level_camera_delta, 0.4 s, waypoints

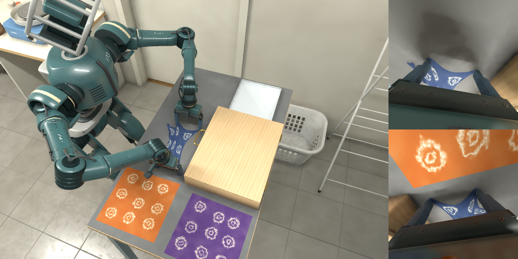R -162 1077 624, 7 98 18, -93 0 37, 104. L -78 1077 850, -8 98 -19, 93 0 -36, 102. Base. Camera 1091, -4 79 61, 100 5 0

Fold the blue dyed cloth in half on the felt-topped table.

R503527482497501506503 L518528512508500501503 B500500500
